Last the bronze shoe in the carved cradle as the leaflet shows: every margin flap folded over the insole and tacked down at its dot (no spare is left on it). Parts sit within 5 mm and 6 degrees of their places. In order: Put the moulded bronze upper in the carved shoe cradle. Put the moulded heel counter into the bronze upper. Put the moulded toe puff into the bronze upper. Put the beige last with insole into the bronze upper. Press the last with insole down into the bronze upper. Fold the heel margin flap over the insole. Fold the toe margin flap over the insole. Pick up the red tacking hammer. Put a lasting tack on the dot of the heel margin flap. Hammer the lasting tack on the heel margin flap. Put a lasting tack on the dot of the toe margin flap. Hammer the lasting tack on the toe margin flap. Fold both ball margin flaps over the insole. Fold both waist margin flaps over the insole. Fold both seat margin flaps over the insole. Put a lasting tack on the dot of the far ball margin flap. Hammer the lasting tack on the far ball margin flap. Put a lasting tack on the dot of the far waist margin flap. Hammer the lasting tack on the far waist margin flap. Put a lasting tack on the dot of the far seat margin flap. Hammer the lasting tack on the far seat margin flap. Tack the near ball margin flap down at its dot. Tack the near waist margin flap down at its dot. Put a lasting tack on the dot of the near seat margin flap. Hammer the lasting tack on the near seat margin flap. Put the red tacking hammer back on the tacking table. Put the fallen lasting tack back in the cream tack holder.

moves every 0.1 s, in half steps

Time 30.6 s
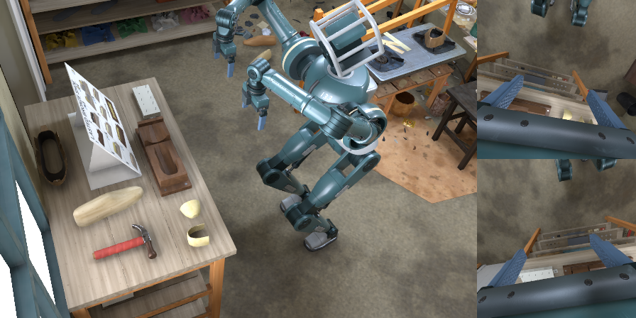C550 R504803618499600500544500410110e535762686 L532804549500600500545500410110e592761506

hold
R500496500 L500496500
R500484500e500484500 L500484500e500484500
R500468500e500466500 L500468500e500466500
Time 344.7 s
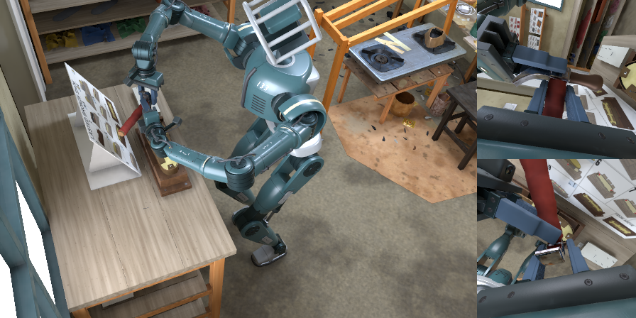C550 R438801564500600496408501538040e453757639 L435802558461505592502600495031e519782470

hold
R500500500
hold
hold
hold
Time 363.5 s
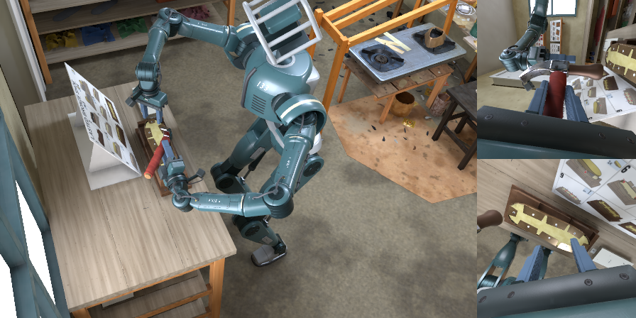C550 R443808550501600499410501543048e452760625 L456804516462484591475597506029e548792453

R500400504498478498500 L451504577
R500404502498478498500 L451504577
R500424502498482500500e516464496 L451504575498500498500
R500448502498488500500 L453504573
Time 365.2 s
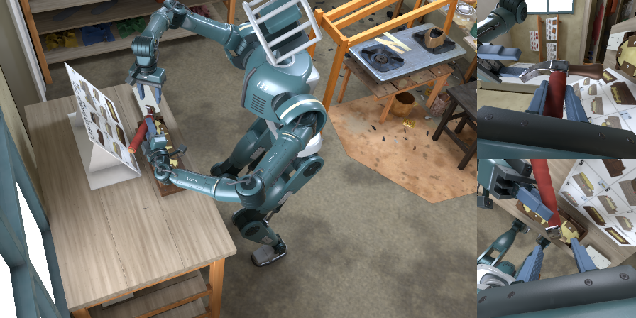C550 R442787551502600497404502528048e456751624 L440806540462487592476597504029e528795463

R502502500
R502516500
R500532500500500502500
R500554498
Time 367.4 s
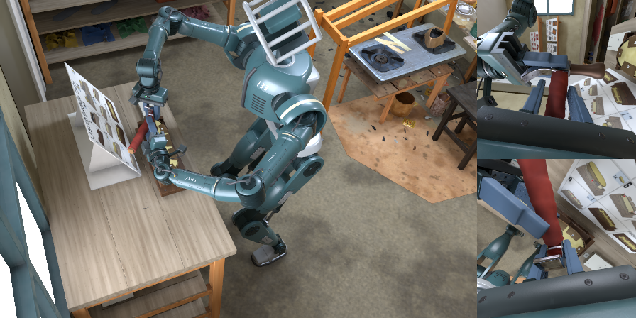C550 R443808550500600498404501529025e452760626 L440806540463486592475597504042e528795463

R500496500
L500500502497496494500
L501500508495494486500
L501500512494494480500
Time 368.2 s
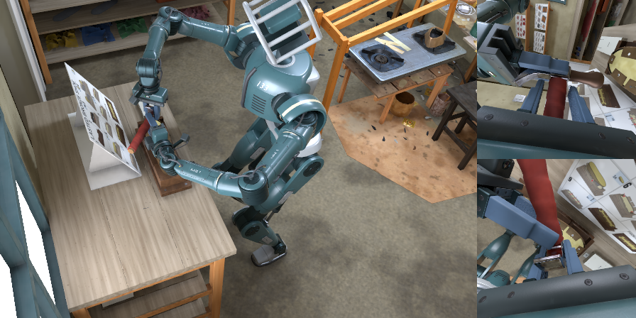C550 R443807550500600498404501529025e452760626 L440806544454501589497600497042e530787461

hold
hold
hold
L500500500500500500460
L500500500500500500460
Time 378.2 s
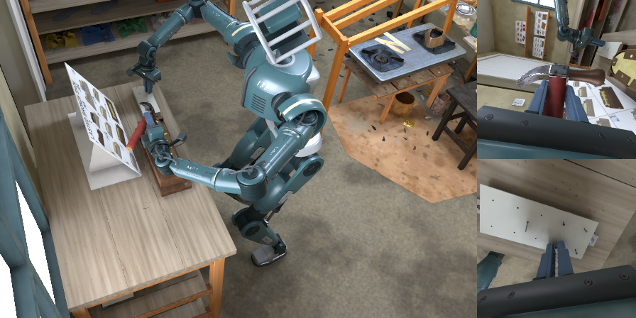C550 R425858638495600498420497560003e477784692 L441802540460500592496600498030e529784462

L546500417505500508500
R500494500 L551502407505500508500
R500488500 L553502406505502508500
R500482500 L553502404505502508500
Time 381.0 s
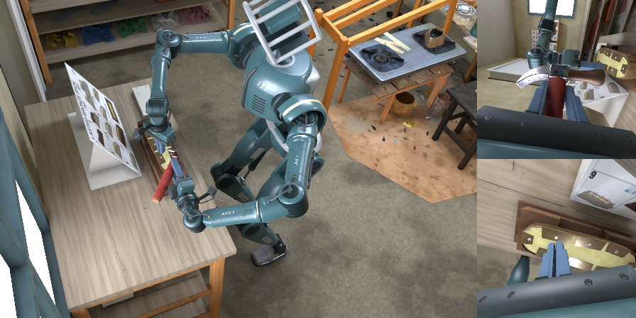C550 R450834533500600500420500560002e453773608 L467803494462488592484598506030e558786450

hold
R500502500
R500510500
R500518500502500498500
R500520500
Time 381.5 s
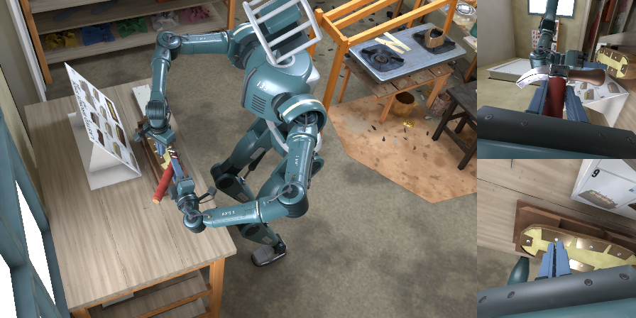C550 R450837533501600501420500560002e453774607 L467803494462488592484598506030e558786450

R498518500500498498500
R500514500
R500510500500500500500
R500508500
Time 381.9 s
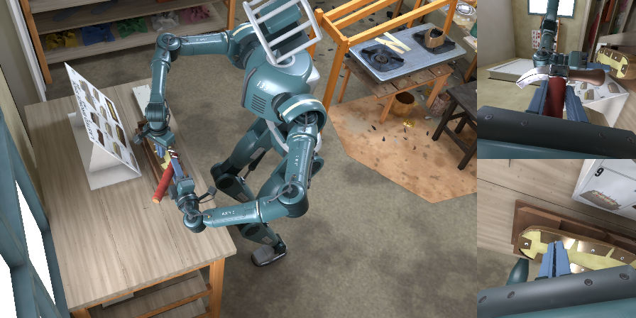C550 R450839533502600501420501560002e453775607 L467803494462488592484598506030e558786450

R500512502
R500514502
R502514502
hold
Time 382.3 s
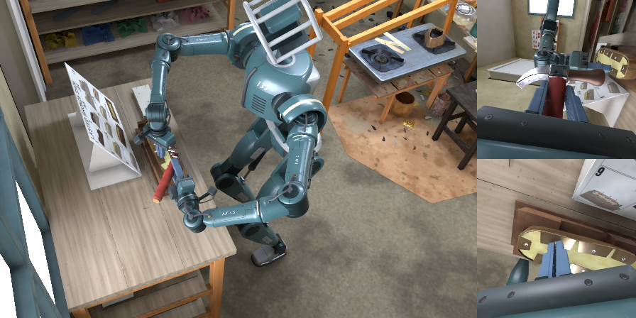C550 R450840533501600500420501560002e452776607 L467803494462488592484598506030e558786450

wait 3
R500508502
R500510502
R500512504
hold
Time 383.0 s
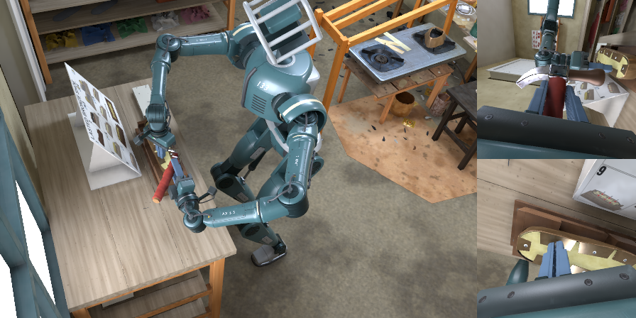C550 R450841533501600500420501560002e452776607 L467803494462488592484598506030e558786450

R500514504
R500508502
hold
hold
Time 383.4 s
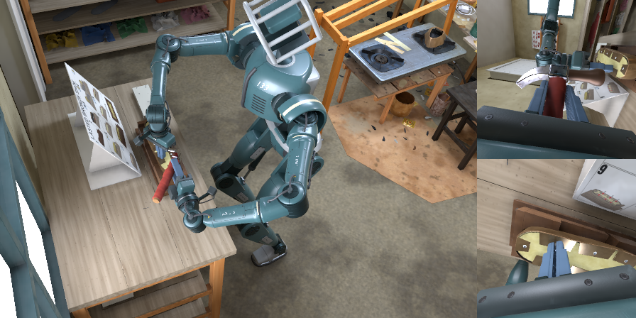C550 R450841533501600500420501560002e452777607 L467803494462488592484598506030e558786450

R500506502502500500516
hold
hold
hold
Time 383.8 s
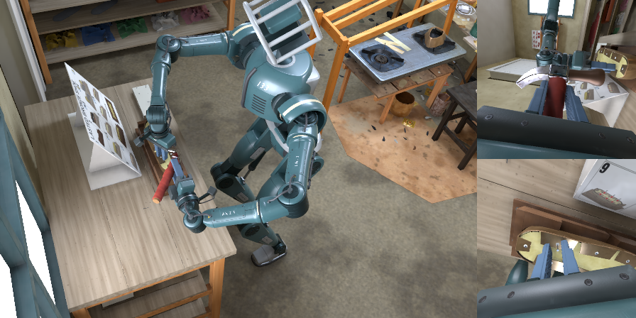C550 R451842533502600501420501560018e452777607 L467803494462488592484598506030e558786450

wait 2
R498500502
R498494502
R498484502
R498472502500500500503 L498498504
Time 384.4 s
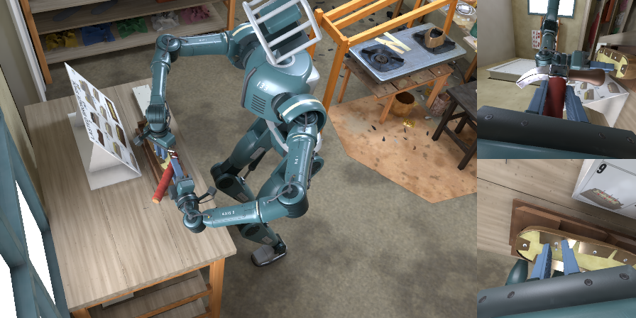C550 R450840534502600501420501560018e452776607 L466803494462488592484598506030e558786450

R494466519500500500503 L490498521
R486466542500500500503 L476500543498500500500
R473478575500500500503 L457502573
R464492602498500500503 L445502594498500500500
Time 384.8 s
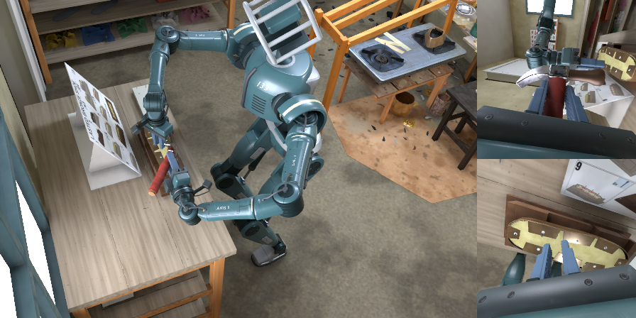C550 R447834543501600501420500560020e450772617 L461804503462489592483599505030e553786451

R459500617 L442504604498500498500
R457500619 L444504600
R459498619500500502500 L456502579
R459500619e517498607 L469502553498500500500
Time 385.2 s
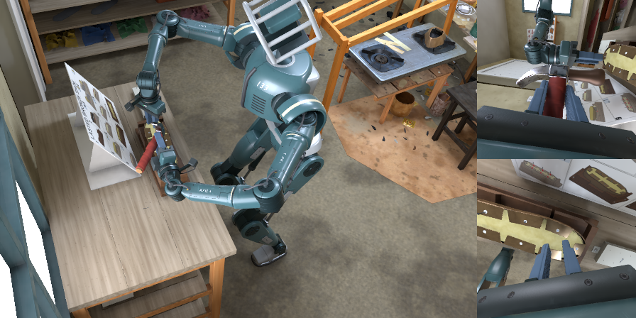C550 R438834569500600500420501560021e450773643 L449805524462491592484599503030e540788456

R459504617 L484500526
R459510615
R461520614 L500498500
R461532614
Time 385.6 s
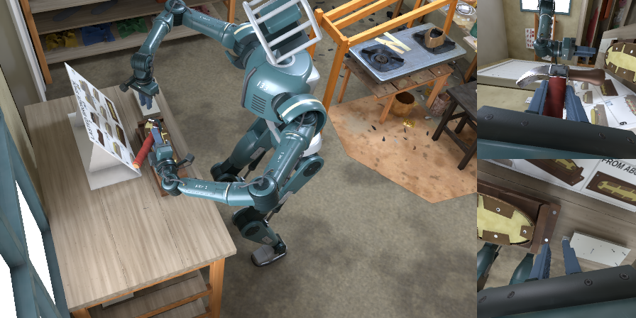C550 R429836595500600500420500560021e456775665 L447805527462492592484599502030e537788457

R461538612
R461540610
R461540610e538516555 L500498500502500500500
R462538606e535510545
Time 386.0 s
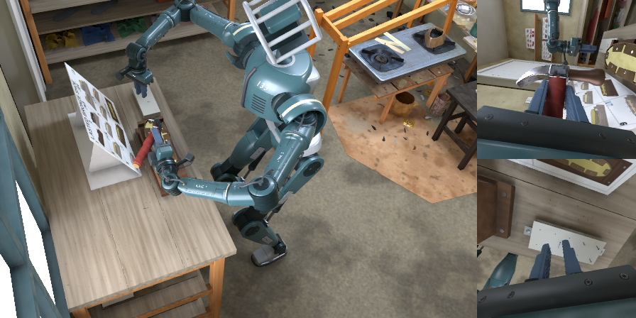C550 R420845620501600500420500560021e465780679 L447805527462492592484599502030e537788457

R470530585500500502500
R480520558
R489510529
hold
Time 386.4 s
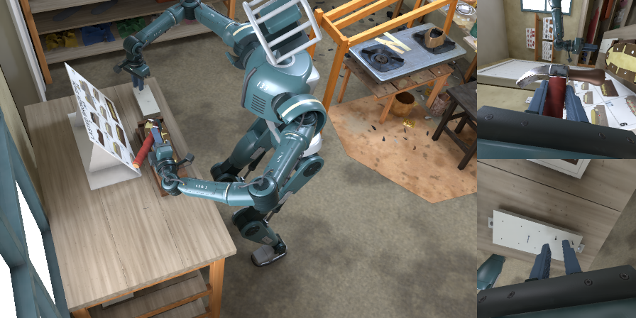C550 R415850634500600500420500560021e469782685 L447805527462491592484599503030e537788457

hold
hold
hold
L500454516506500518500
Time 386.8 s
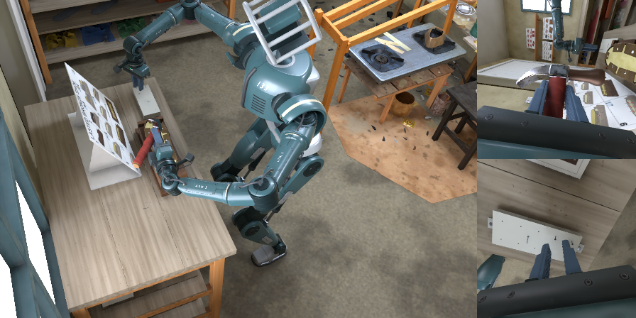C550 R415850634500600500420500560021e469782685 L447805527462491592484599503030e537788457

L499416528511498533500
L500438522509498525500
L503504506501500508500
L507646489479500492500
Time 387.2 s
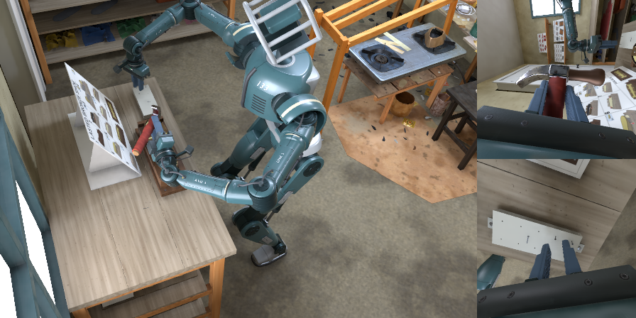C550 R415850634500600500420500560021e469782685 L447795531463482591468595506030e536790458

L512732481464500485500
L503544494494500497500e496508502
L489318513527500509500e505452491
L490364503520502498500
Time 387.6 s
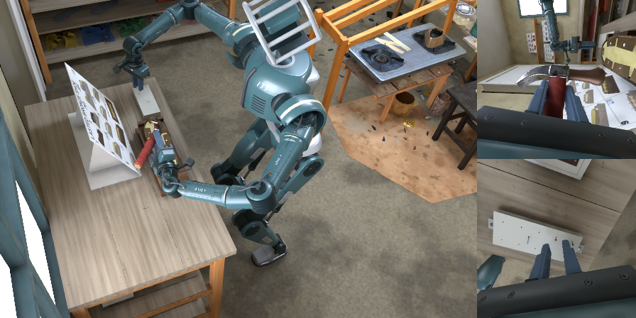C550 R415850634500600500420500560021e469781685 L447802530463486592471596503030e536791458

L498524480502502482500
L495564474500500484500
L499524492
L502500504500500498500
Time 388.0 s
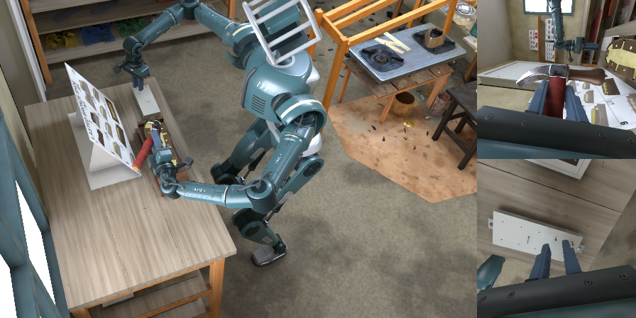C550 R415850634500600500420500560021e469782685 L446807527462488592480598504030e536792458

hold
hold
hold
hold
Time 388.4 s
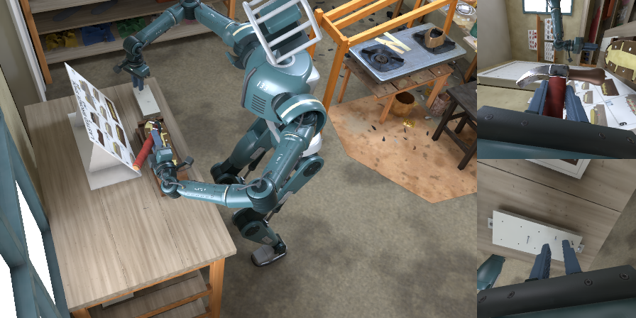C550 R415850634500600500420500560021e469782685 L447807527462489592481598504030e536791458

L501456514504500516500
L503420526507498527500
L504440522504498520500
L503504506498500504500
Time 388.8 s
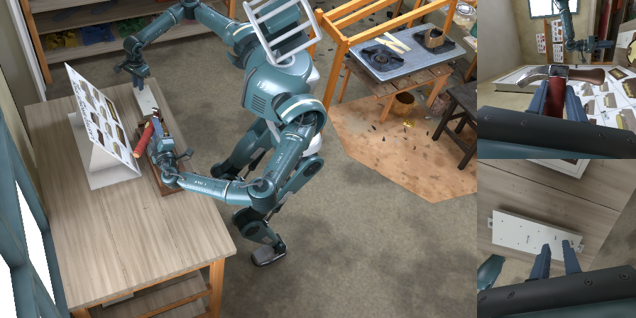C550 R415850634500600500420500560021e469782685 L447797531463482591468594506030e536791458

L507646487479500492500
L514734481466500485500
L504546496496500496500e498506502
L490324517523500510500
